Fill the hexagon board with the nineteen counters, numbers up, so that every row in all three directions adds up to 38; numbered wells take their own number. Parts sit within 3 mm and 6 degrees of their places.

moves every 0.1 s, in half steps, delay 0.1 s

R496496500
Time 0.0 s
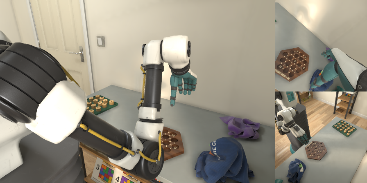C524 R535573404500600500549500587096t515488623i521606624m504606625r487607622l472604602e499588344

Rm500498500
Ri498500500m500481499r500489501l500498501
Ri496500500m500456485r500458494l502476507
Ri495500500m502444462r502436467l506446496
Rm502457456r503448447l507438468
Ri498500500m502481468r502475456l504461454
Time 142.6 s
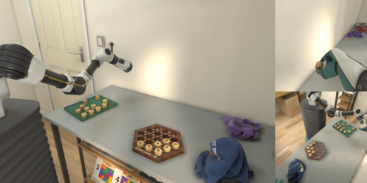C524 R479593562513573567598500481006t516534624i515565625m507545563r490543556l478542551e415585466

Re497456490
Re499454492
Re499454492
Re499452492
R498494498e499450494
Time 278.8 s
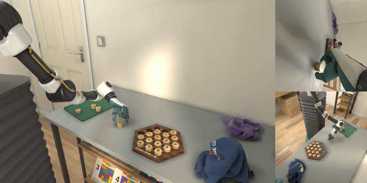C524 R473640464495576435600500492028t514516625i515575626m506544566r490541557l478541552e414578430

R499476490545500496500m500500505r500500503
R497478490551500497500t500501500m500499505r500500502l501500504
R499480490553500495500r500500502
R497482492551500495500r500500502l500500502
R499486494545500496500r500500502
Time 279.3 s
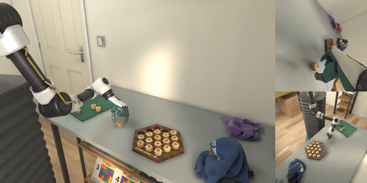C524 R473636463498596471600500492028t515516625i515577626m506543574r490540563l479539558e417584403

R497490494538500497500r500500502
R498494496530500499500r500500502
R498496498522500498500
R498496500514500499500
R498496500508500499500
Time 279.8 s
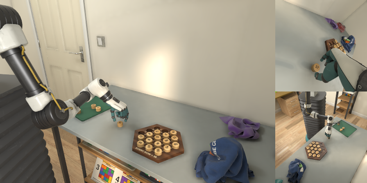C524 R473635463500600496600500492028t515516625i515577626m506543574r490540566l478539559e419583391

hold
hold
R498510502500500500500t500505500i500493500
R496520504
R496524504t500505500i500493500
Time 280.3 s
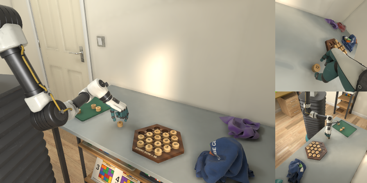C524 R473636463500600500600500492025t515519625i515573626m506543574r490540566l478539559e418583390

R498516504t500505500i500493500
R498510502t500504500i500493500
R498504502t500505500i500493500
R498500500500498500500t500503499i500495498
Rt500508498i501491497m500500498r500501498l501500499
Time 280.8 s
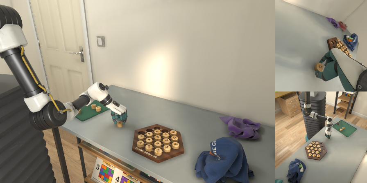C524 R473639463500600500600500492017t515523625i515566626m506543574r490540566l478539559e417583391

R498498500500498500500t501513497i502487496m500500497r500500497l501500497
Rt501515497
Ri502487497m500500497r500500497
Ri502487496m500500497r500500497l501500497
Rm500500497
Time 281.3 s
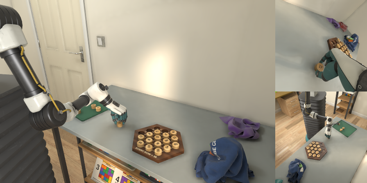C524 R473639463500600500600500493015t515524624i515565626m507543571r490540562l479539557e417583390

R498492500m500500497r500500497
R498482500m500500497r500501497l500500498
R502468500
R506458499m500500497r500501498l500501498
R521454494
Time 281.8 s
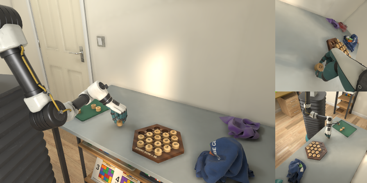C524 R473636463500600500600500493015t515524625i515565625m507543566r490541558l479539553e419583389

R539460488
R564470480m500501498r499501499l500501499
R585480472
R603488467
R614494462m500501499r500501499l500501499
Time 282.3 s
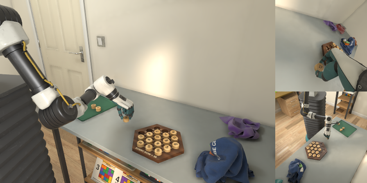C524 R484629460500600500600500493016t515524625i515565625m507544563r490541557l479541552e432576385

R620496463
R620496463
R614496464
R604498465500502498500
R589498472
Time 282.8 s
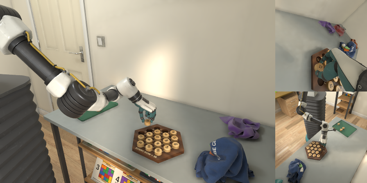C524 R513629451499600500600501493016t515524625i515565625m507545562r490542556l478542551e449562382

R574498477
R554498483
R537498487
R525500490
R517500493
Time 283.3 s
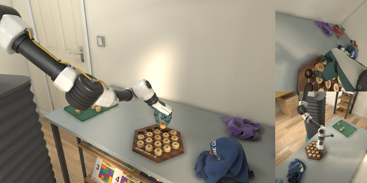C524 R531630445500600500600500492016t515524625i515565625m507545562r490542556l478542551e453559388

R508504497
R502508500
R498514500
R498512502
R498510500
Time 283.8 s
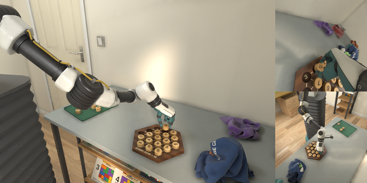C524 R533632444500600500600500492016t515524625i515565625m507545562r490542556l478542551e452561391

R498504500
R498502500
hold
hold
hold
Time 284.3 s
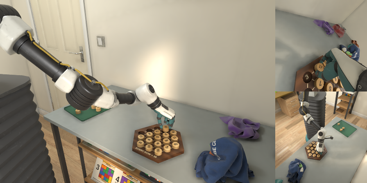C524 R533634444500600500600500492016t515524625i515565625m507545562r490542556l478542551e452562392

hold
hold
R496494498
hold
R496494498
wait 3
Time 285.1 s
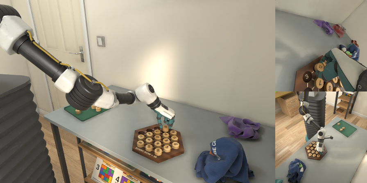C524 R533634444500600500600500492016t515524625i515565625m507545562r490542556l478542551e452561391

R498498500
R496500500
R496504500
R496506500
R498508500
R498508502
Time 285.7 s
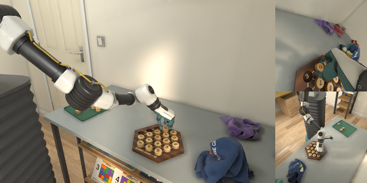C524 R533635444500600500600500492016t515524625i515565625m507545562r490542556l478542551e451562391

R498506500
hold
R498498500
hold
hold
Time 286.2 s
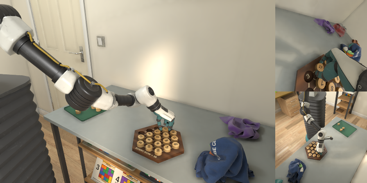C524 R533637444500600500600500492017t515523625i515564625m507545562r490542556l478542551e450563393

R498496500500498500500t501507499i501494499
Rt500499500i500499500
R498494500500498500500t500498500i500502500
R498490500t500496500i500504500
R498484500t500492500i500511500m500499503r500499502l500499501
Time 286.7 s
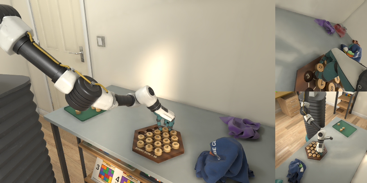C524 R533637444500600500600500494020t515521625i515567625m507545562r490542556l478542551e451563392

R498478500i500511500m500499506r500497503l501497503
R496472500t500497500i500507500r500499506l501498505
R496468500t500501500m499500506r500499504l500499504
R494468501500498500500m499500506r500500503l500500503
R487474507500492500500r500500502l500501503
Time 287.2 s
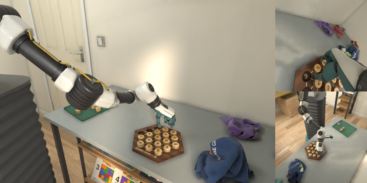C524 R533631444500600500600500494030t515516625i515577626m506544570r490540561l478539556e453560389

R471482511500484500500m500500503r500500502
R454488518500476500500r500500502l500500502
R433492526500464500500r500500502
R418494535500454500500m500500501r500500502
R406496540500446502500r500500502l501500501
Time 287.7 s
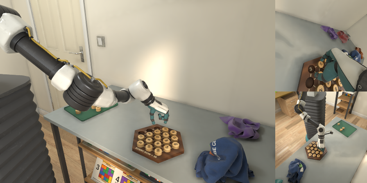C524 R521629449501600500598499518029t515516625i515577626m506544574r490540565l478539559e454555378

R400498543500444502500
R397498545500442502500
R395498545500440500500
R397496545500440500500
R395498545500440500500
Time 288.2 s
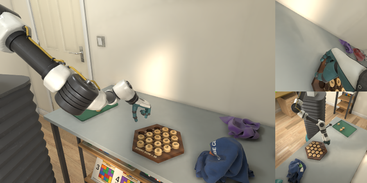C524 R499629458501600500582500558029t515516625i515577626m506544574r490540566l479539559e452555372

R395498545500440502500
R398498543500442502500
R397496545500442502500
R397496545500440500500
R395498545500440500500
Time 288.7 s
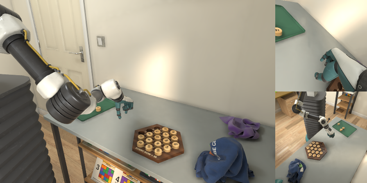C524 R472629469500600500540500592029t515516625i515577626m506544574r490540566l479539559e444562371

R395498547500440502500
R397498545500442502500
R397496545500440502500
R397498545500440500500
R397498545500440500500
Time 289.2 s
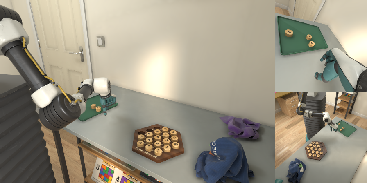C524 R450628479500600500496500600029t515516625i515577626m506544574r490540566l479539559e436572376

R397500545500440500500
R397500545500442502500
R395504545500440502500
R397506545500442500500
R406510540500446500500
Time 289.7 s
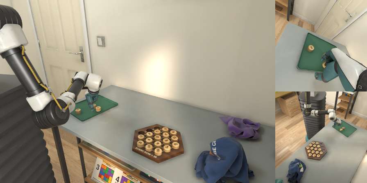C524 R425629489500600500449500586029t515516625i515577626m506544574r490540566l479539559e419583392

R414510536500450500500
R431510530500458500500
R443508525500468500500
R458506516500478500500
R469504511500484500500
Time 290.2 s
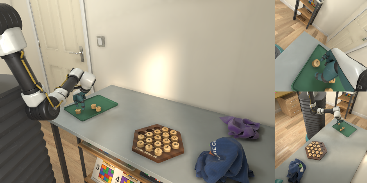C524 R407632497500600500422500563029t515516625i515577626m506544574r490540566l479539559e403587409

R481502506500488500500
R488500505
R494500501
R494500501500498500500
hold
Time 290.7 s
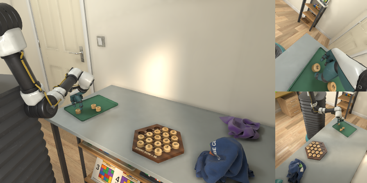C524 R404633498500600500418500557029t515516625i515577626m506544574r490540566l479539559e400586413

hold
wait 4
R500498498
hold
hold
hold
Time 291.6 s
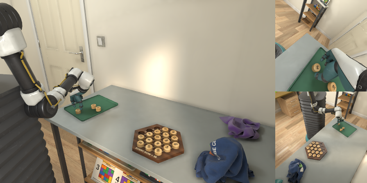C524 R404633498500600500418500557029t515516625i515577626m506544574r490540566l479539559e400586413

R498508500t500506500i500495500
R498520498
R498524498t500506500i500494500
R498518498t500505500i500494500
R498510500t500505500i500494500
Rt500506500i500494500
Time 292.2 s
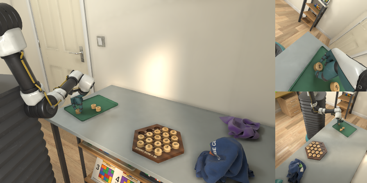C524 R404638498500600500418500557019t515523625i515571626m506544574r490540566l479539559e400586413

R498500500500502500500t500502499i500498499
R498498500500504500500t501506498i501494498m500500499r500500499
Rt501511497i501489497m500500497r500500497l500500497
Rt501514497i502486497
Rm500500497r500500497
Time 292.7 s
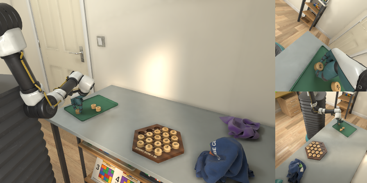C524 R404638498500600500419500558015t515525624i515568625m506544573r490540565l479539559e399586412

Rm500500497r500500497l501500498
Rm500500497r500500497l501501498
R498492500m500500497r500500497l501501498
R498482500m500500497r500500497l500500498
R500468498
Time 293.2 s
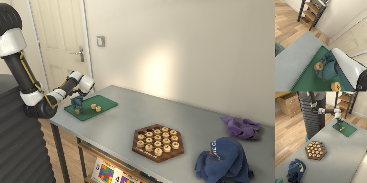C524 R404638498500600500419500558015t515526624i516567626m506544568r490540560l479540555e399586412

R506458497500504500500m500500497r500501497l500500498
R523454490500512500500
R544460482498520500500m500500497l500501498
R571470470498530500500
R594482460500542500500m500501498r499501499l500501499
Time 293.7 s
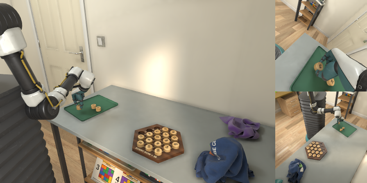C524 R410629496500600500424500565015t515526624i516567626m506544564r491541557l479541552e407586406

R613490452500550500500
R625494447500556500500
R631496446500558500500r500502499
R632498444502560500500
R632498444502560500500
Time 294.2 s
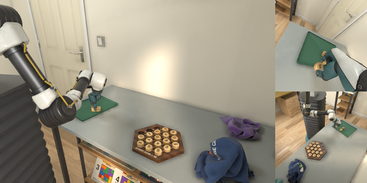C524 R439628484500600499459500591015t515526624i516567626m506545563r490542556l478541551e435574384

R633498446500560498500
R633496446500560498500
R631498448500558498500
R631498446500558500500
R635498446500560500500
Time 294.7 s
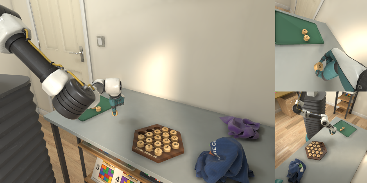C524 R471627471500600500508500600015t515526624i516567626m506545563r490543556l478541551e454553372

R633498446500560498500
R634502444498560498500
R627502447498558498500
R617504452500554498500
R600504459500546498500
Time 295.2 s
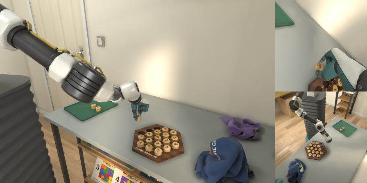C524 R501628459499600500549500587015t515526624i516567626m506545563r490543556l478541551e459544371

R582506465500538500500
R561504473498530500500
R542502480498522498500
R527502486498514498500t502513497
R517502491500508498500
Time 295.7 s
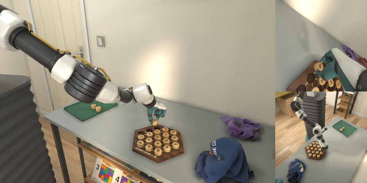C524 R521629451500600500574500568015t515526624i516567626m506545563r490543556l478541551e459547375

R509504495500506500500
R502508498
R500512500
R498514502
R498510502
